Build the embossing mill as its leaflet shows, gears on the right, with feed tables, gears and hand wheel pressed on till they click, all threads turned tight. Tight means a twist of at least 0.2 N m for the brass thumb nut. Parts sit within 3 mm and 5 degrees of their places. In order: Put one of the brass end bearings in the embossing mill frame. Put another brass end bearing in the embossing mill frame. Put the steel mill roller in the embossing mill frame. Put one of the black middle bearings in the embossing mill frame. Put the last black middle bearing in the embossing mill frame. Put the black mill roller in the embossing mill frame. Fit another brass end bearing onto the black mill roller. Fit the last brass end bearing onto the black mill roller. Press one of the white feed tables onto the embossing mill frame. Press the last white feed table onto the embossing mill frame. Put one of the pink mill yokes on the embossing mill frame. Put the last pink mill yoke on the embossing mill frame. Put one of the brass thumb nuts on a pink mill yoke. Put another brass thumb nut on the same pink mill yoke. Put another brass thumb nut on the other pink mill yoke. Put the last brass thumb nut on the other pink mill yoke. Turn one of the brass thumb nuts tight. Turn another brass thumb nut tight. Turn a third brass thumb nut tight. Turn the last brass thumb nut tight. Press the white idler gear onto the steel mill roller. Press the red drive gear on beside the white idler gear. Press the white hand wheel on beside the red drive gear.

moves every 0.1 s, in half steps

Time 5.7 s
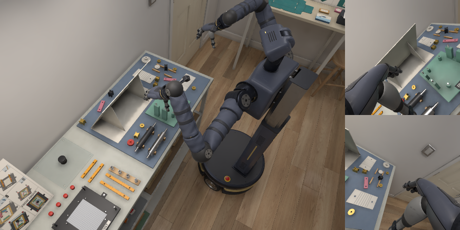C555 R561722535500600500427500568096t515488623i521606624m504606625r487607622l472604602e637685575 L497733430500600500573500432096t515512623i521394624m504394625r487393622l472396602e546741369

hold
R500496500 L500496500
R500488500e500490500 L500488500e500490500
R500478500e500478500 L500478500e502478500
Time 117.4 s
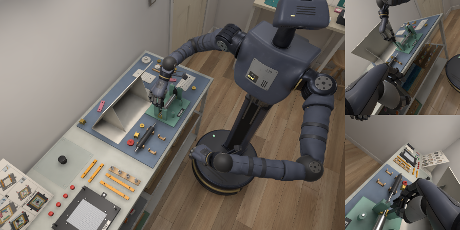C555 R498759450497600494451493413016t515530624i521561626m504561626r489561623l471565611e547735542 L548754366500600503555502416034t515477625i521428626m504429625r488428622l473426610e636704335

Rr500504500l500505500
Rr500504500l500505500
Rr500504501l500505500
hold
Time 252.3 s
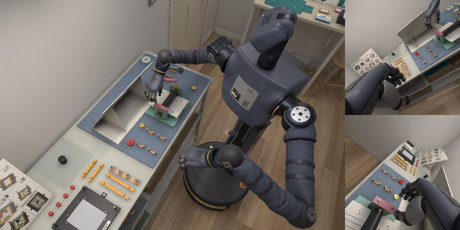C555 R494750453501600499449499414034t515522625i521572626m503572626r487572622l473574609e551742525 L533714343500600500589500455034t515477625i521428625m504429626r488428622l473426609e615703296

B500500473
R500500504 L499500503 B500500462
L497500504 B500500452
B500500443
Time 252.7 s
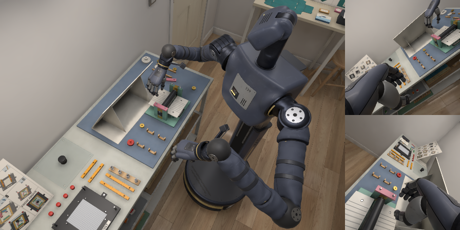C555 R497750466501600499440499420034t515522625i521572626m503572626r487572622l473574609e561742531 L524715352500600500584500446034t515477625i521428625m504429626r488428622l473426609e601703297

B500500436
R501500502 B500500429
B500500425
L500498503 B500500421
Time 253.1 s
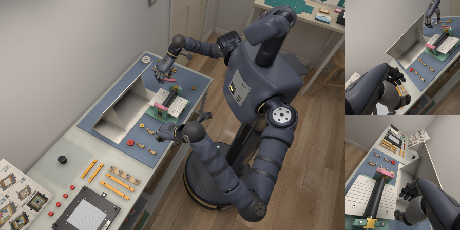C555 R506750489500600498425499434034t515522625i521572626m503572626r487572622l473574609e583742539 L510715372500600500571500430034t515477625i521428625m504429626r488428622l473426609e573703302

B500500420
B500500419
B500500421
B500500424
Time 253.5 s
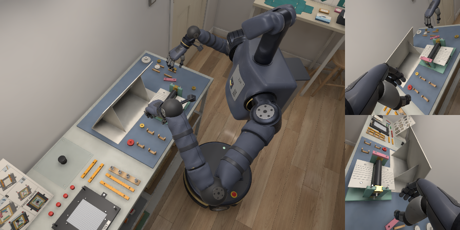C555 R523750512500600498412499453034t515522625i521572626m503572626r487572622l473574609e609742543 L498714399500600500552500415034t515477625i521428625m504429626r488428622l473426609e543703315

B500500429
L501500498 B500500435
B500500442
B500500451
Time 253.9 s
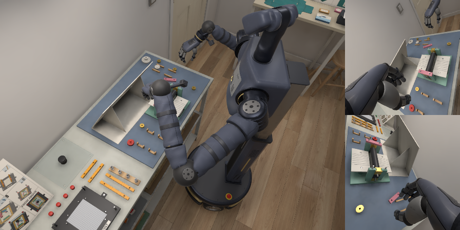C555 R538750527500600498405499469034t515522625i521572626m503572626r487572622l473574609e631742542 L494714419500600500537500407034t515477625i521428625m504429626r488428622l473426609e522703331

R499500497 B500500461
B500500472
L499500496 B500500483
R499500498
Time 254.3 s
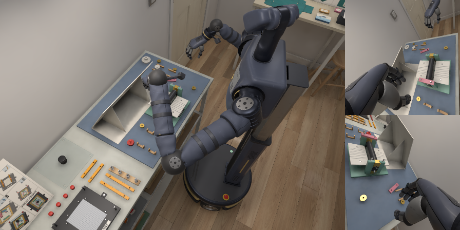C555 R549750535499600498402499480034t515522625i521572626m503572626r487572622l473574609e641742540 L494714432500600500526500403034t515477625i521428625m504429626r488428622l473426609e513703340

hold
L501500498
hold
hold
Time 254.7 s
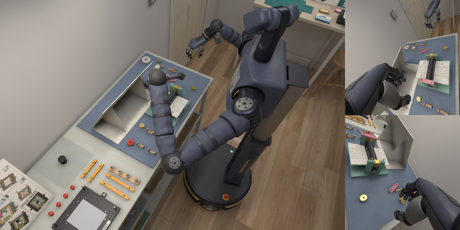C555 R549750534500600498402499480034t515522625i521572626m503572626r487572622l473574609e641742540 L494714432500600500526500403034t515477625i521428625m504429626r488428622l473426609e513703339

hold
E510500
E533501
E567501
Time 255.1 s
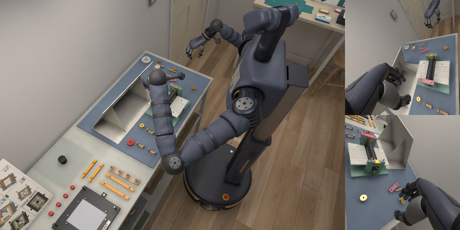C555 R549750534500600498402499480034t515522625i521572626m503572626r487572622l473574609e641742540 L494714432500600500526500403034t515477625i521428625m504429626r488428622l473426609e513703339

E600502
E624502
E633503
E627503
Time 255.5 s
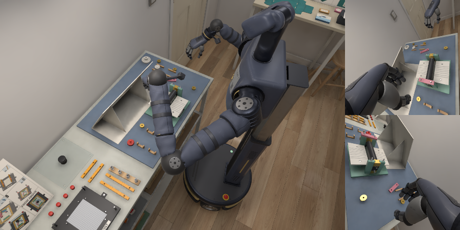C555 R549750534500600498402499480034t515522625i521572626m503572626r487572622l473574609e641742540 L494714432500600500526500403034t515477625i521428625m504429626r488428622l473426609e513703339

E606502
E572502
hold
hold
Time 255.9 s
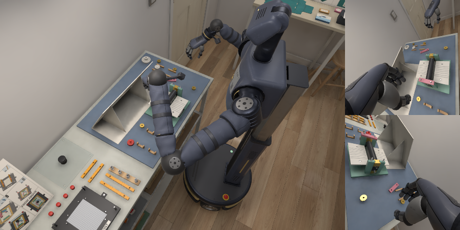C555 R549750534500600498402499480034t515522625i521572626m503572626r487572622l473574609e641742540 L494714432500600500526500403034t515477625i521428625m504429626r488428622l473426609e513703339

hold
hold
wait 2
Ri500499500m501499500
R495506498500494500500t500499500i500500499m501500500r500501500l500501500
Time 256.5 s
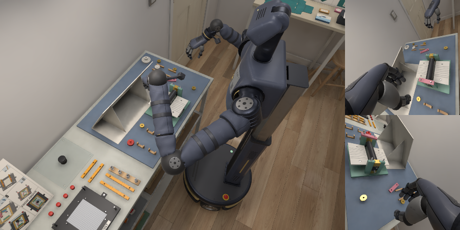C555 R549750534500600498402499480034t515522625i521572626m504572626r487572622l473574609e641742540 L494714432500600500526500403034t515477625i521428625m504429626r488428622l473426609e513703339

R488512498500486500500
R481520497500478500500i500501500
R476526495500470500500
R472530494500466500500m500500499
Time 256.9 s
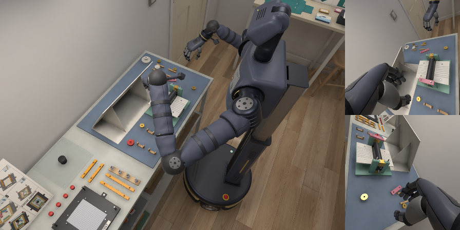C555 R546753534500600498405499468035t515522625i521572625m504572626r487572622l473574610e638741543 L494714432500600500526500403034t515477625i521428625m504429626r488428622l473426609e513703339

R471532492500464500500
R471532492501464502500
R469532493501464502500
R469532493500464500500
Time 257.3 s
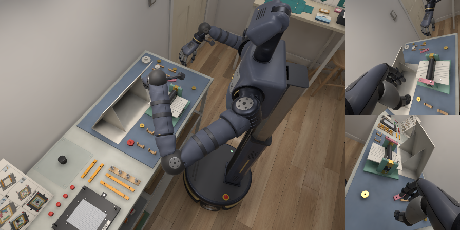C555 R539761532500600499419500442035t515522625i521572626m504572625r487572622l473574610e631739547 L494714432500600500526500403034t515477625i521428625m504429626r488428622l473426609e513703339

R470532495500464500500
R472532494501462502500
R471532492501462502500
R471532492500464500500
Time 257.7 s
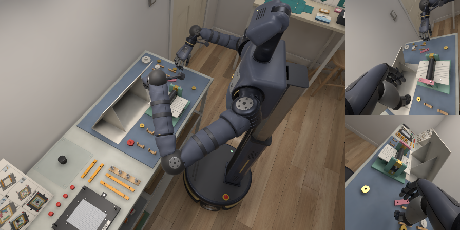C555 R533768531500600500438500421035t515522625i521572626m504572625r487572622l473574610e621739550 L494714432500600500526500403034t515477625i521428625m504429626r488428622l473426609e513703339

R469532493500464500500
R471532492500464500500
R471532492501464502500
R471530492501464502500
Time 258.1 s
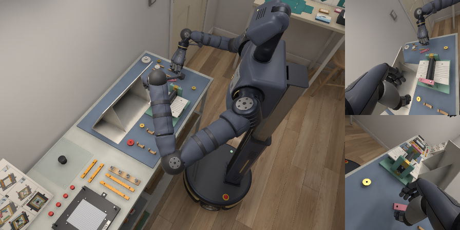C555 R526775529500600500461500408035t515522625i521572626m504572625r487572622l473574610e609740550 L494714432500600500526500403034t515477625i521428625m504429626r488428622l473426609e513703339

R471532492500464500500
R472540494500466500500
R474546494500470500500
R483544496500480500500
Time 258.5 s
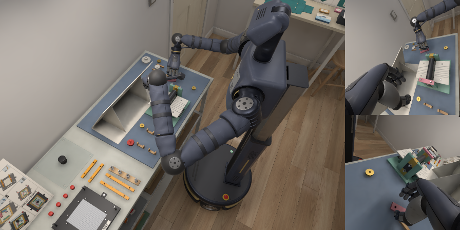C555 R520784528501600500486500401035t515522625i521572626m504572625r487572622l473574610e597741548 L494714432500600500526500403034t515477625i521428625m504429626r488428622l473426609e513703339

R493538499
R500522500501498502500
hold
hold
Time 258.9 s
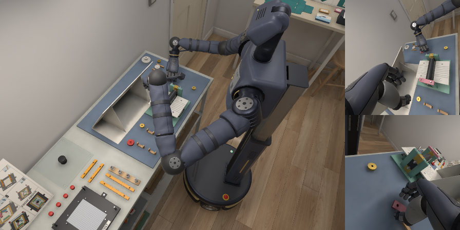C555 R520789528500600500490500401035t515522625i521572626m504572625r487572622l473574610e596742546 L494714432500600500526500403034t515477625i521428625m504429626r488428622l473426609e513703339

hold
R498512501
R498522501
R500526500
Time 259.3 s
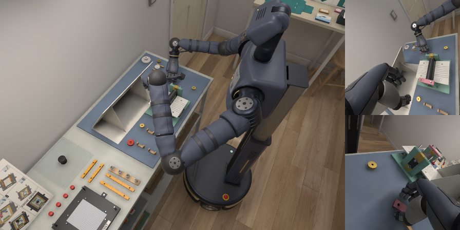C555 R519791528500600500490500401035t515522625i521572626m504572625r487572622l473574610e596743546 L494714432500600500526500403034t515477625i521428625m504429626r488428622l473426609e513703339

R502522499
R502514499
hold
hold
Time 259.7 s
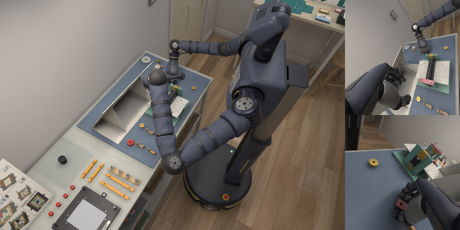C555 R519794528500600500490500401035t515521625i521572625m504572625r487572622l473574610e596743545 L494714432500600500526500403034t515477625i521428625m504429626r488428622l473426609e513703339

hold
Rt500506500i500495500m500496500r500495500l500496500
hold
R500504500i500494500m500496501r500495500l500496500
Rt500506500i500493500m500496501r500495500l500495500
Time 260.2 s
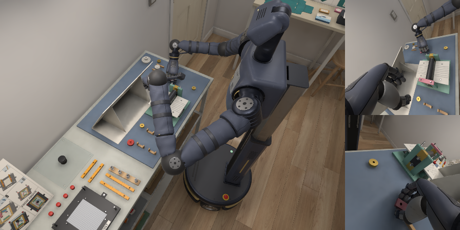C555 R519794528500600500489500401027t515525625i521568626m504567626r487567622l473570610e596743545 L494714432500600500526500403034t515477625i521428625m504429626r488428622l473426609e513703339

Rt500506500i500493500m500495500r500495500l500495500
Rt500506499i500492499m500494499r500495500l500495500
Rt500506499i500491499m500494499r500494500l500494500
Rt500501500i500491499m500499500r500494500l500494500
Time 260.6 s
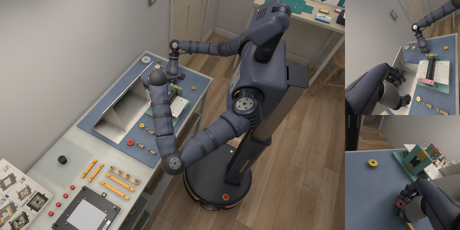C555 R519794527500600500490499401019t515529625i521564627m504563626r487561622l472563610e596743545 L494714432500600500526500403034t515477625i521428625m504429626r488428622l473426609e513703339

Rt500504499i500496499r500499500l500495500
Rt500509497i499494498m500499499r501498499
Rt500514495i499493497m500497498
Rt500513496
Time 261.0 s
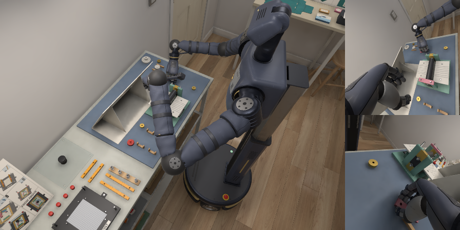C555 R519794527500600500490500401018t516531624i521564626m504563625r488560622l472559610e596743545 L494714432500600500526500403034t515477625i521428625m504429626r488428622l473426609e513703339

Ri500491497
hold
hold
R501484502
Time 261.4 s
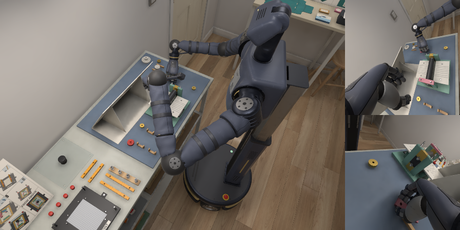C555 R519794527500600500490500401018t516531624i521564626m504563625r488560622l472559610e596743545 L494714432500600500526500403034t515477625i521428625m504429626r488428622l473426609e513703339

R502464495500502500500
R504440472500510500500
R511424448498516501500e522504500
R513416432498522501500
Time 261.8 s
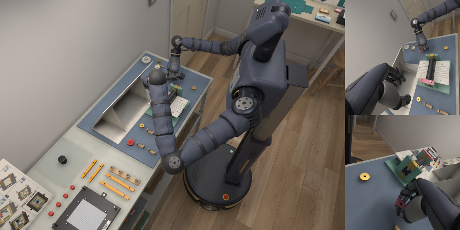C555 R520783522500600499483499401017t515531624i521564626m504563625r488559621l472559610e599743546 L494714432500600500526500403034t515477625i521428625m504429626r488428622l473426609e513703339

R515418425498524501500
R516422422497524499500
R516426418496524500500
R516436413496524502500
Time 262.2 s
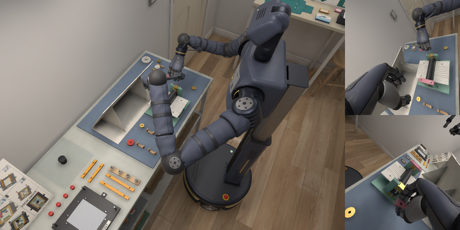C555 R524766505499600498466498406017t515531624i521564626m504563625r488559621l472559610e601745545 L494714432500600500526500403034t515477625i521428625m504429626r488428622l473426609e513703339

R516446411496524502500e491520473
R515460420498520501500e488522470
R513476436498516501500
R508502462
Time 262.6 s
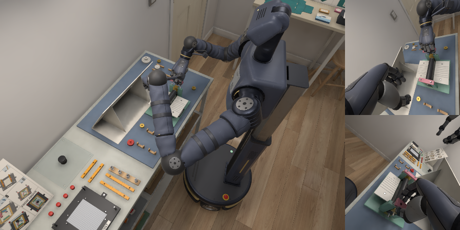C555 R527757487497600497452496413017t515531624i521563626m504563625r488559621l472559610e599749539 L494714432500600500526500403034t515477625i521428625m504429626r488428622l473426609e513703339

R504520483497504499500
R500520496
hold
hold
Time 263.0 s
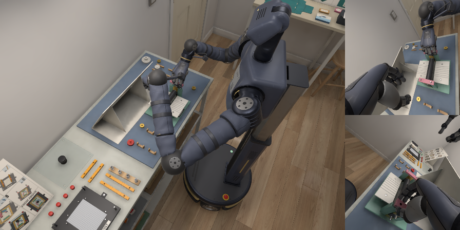C555 R527760486498600496451496413017t515531624i521563626m504563625r488559621l472559610e601750538 L494714432500600500526500403034t515477625i521428625m504429626r488428622l473426609e513703339

hold
Rt501508498i499495499
R501500502
Ri500494498m500496499
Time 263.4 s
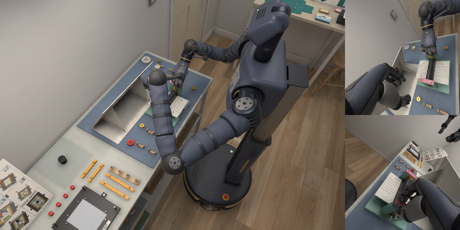C555 R527760486498600496451496413012t515535623i521561625m504563625r488558621l472559610e601750538 L494714432500600500526500403034t515477625i521428625m504429626r488428622l473426609e513703339

R501500502l500499500
Rt502507498m500495498
hold
hold
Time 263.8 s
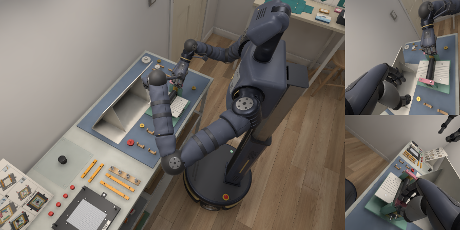C555 R527760486498600496451496413012t515535623i521561625m504563625r488558621l472558610e601750538 L494714432500600500526500403034t515477625i521428625m504429626r488428622l473426609e513703339

R503502501495500504500
R503502503490500506500
R505502507482498509500
R506502509476498514500
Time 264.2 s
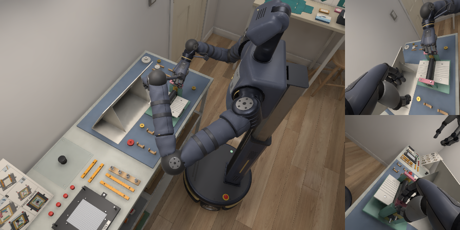C555 R527760487492599486452484414012t515535623i522561625m504563625r488558621l472558610e606750538 L494714432500600500526500403034t515477625i521428625m504429626r488428622l473426609e513703339

R506502509470498517500
R506502509470498517500
R504502509472498516500
R502504506477498514500
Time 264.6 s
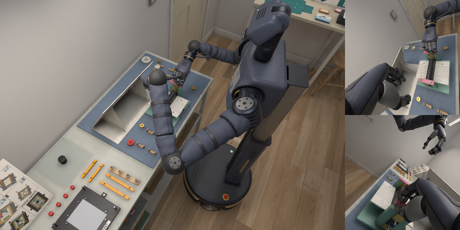C555 R528760488481592466457461419012t515535623i522561625m504563625r488558621l472558610e617752535 L494714432500600500526500403034t515477625i521428625m504429626r488428622l473426609e513703339

R502506504484498509500
R501508502
R502516499496500502500
R502522499
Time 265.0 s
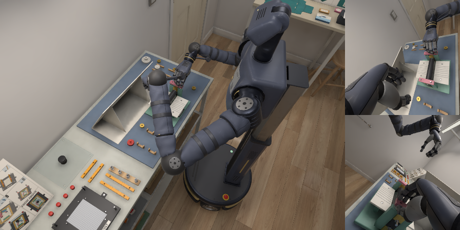C555 R528762488478589460459455421012t515535623i522561625m504563625r488558621l472558610e620753533 L494714432500600500526500403034t515477625i521428625m504429626r488428622l473426609e513703339

R501520502500500500500e504508488
R500518500
R500510500
hold
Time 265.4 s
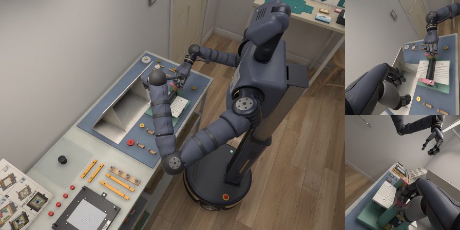C555 R528765488478589460459455421012t515535623i522561625m504563625r488558621l472558610e621754531 L494714432500600500526500403034t515477625i521428625m504429626r488428622l473426609e513703339

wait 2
Rt501506498i499495499m500497499r500501500l500502500
Rt500499500i499501500m500502500r500506500l500507500
Rt500491501i499508500m500507500r500511500l501509500
Rt500488501i500510500m500508500r500511500l500511500
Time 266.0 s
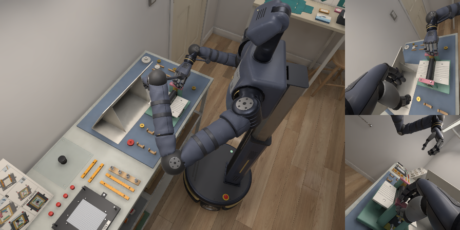C555 R528765488478589460459455421021t515530624i521565625m504567625r488566621l473566610e621754531 L494714432500600500526500403034t515477625i521428625m504429626r488428622l473426609e513703339

Rt500489501i500509500r500508500l500509500
Ri500504500l500506500
Rt500498500
hold
R500492500
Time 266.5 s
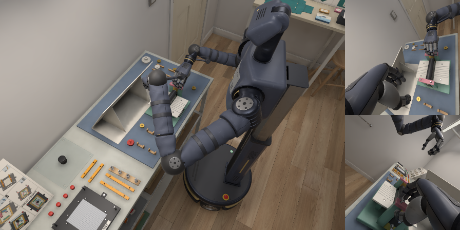C555 R528765488478589460459455421034t515522624i521571625m504571625r488572621l473573610e621754531 L494714432500600500526500403034t515477625i521428625m504429626r488428622l473426609e513703339

R500476500
R500464500
R500462500
R500472500
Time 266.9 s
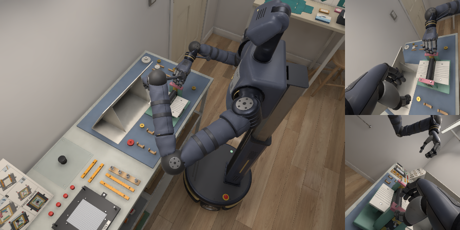C555 R528759488478589461459455421034t515522624i521571625m504571625r488572621l473573610e619753533 L494714432500600500526500403034t515477625i521428625m504429626r488428622l473426609e513703339

hold
hold
hold
Rt500499501i500502501m500499500
Rt500492502i499510502m500491494r500495498l500499499
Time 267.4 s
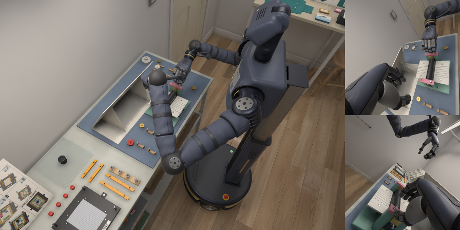C555 R528758488478589460459455421035t515522624i521572626m504571625r488572621l473573610e619753533 L494714432500600500526500403034t515477625i521428625m504429626r488428622l473426609e513703339

Rt500480501i497522501m501476477r500481487l502486495
Rt500472499i495528498m502476462r502470467l506471481
Rt500474497i496523496m502485463r502475454l506469463
Rm501495477r502489462l502482458
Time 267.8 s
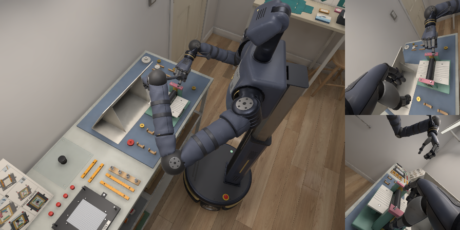C555 R528758488478589460459455421064t515494625i516601625m506545588r490541588l477543589e619753533 L494714432500600500526500403034t515477625i521428625m504429626r488428622l473426609e513703339

Rm500498490r501499479
Rm500499494l500502490
Rm500500495r500500498l500501497
Rr500500499
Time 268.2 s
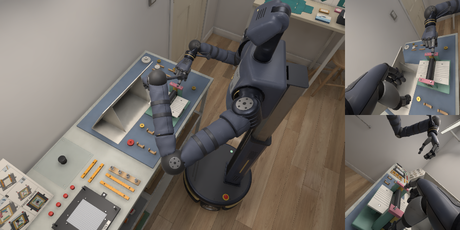C555 R528758488478589460459455421072t515488623i516606623m506543575r490540567l478540561e619753533 L494714432500600500526500403034t515477625i521428625m504429626r488428622l473426609e513703339

Rl501499498
hold
R502500504502502499500t500507501i499485502
R500504511501508497500t500512501i499481502
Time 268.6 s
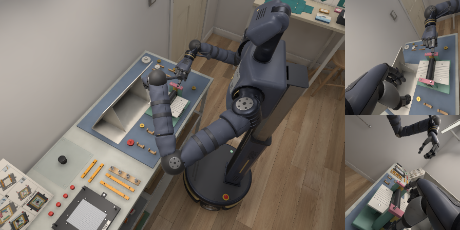C555 R528758488478589461458455421068t515489623i515602624m506543574r490540566l479539560e619753533 L494714432500600500526500403034t515477625i521428625m504429626r488428622l473426609e513703339

R498508520503516497500t500512501i500484501
R496512532505524496500t500513500i500488500
R497514540506530493500t500513500i500488500
R497516545505532491500t500513500i500489500
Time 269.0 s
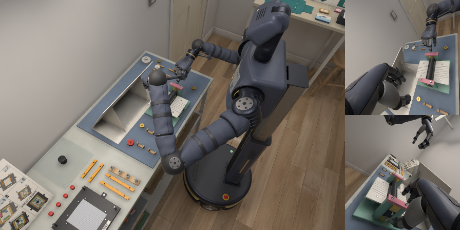C555 R527761496476592468442460429038t515509624i515579625m506543574r490540566l479539559e624752533 L494714432500600500526500403034t515477625i521428625m504429626r488428622l473426609e513703339

R496516547507534491500t500512500i500495500
R496516547507534491500t500501500i500498500
R494516548508534493500t500503500i500494500m500500499r500500499l500501499
R494516548506534493500t500503500i500498500m500500501r499500500l500501500e517506482
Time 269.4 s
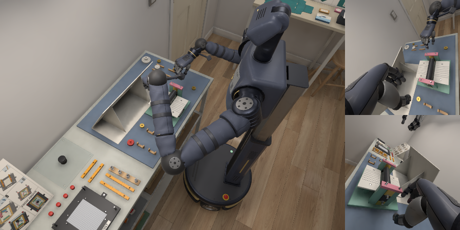C555 R526764507475594479423467445028t515515624i515573625m506543573r490540566l479539559e629752532 L494714432500600500526500403034t515477625i521428625m504429626r488428622l473426609e513703339

R493518546505534491500m500500501
R495518545505536491500t500501500i500499500l500500501
R494516548507536491500t500504499i500494499m500500499r500500499l500500499
R494516548504534490500t500502500i500499500m500501500r501500500l500499500
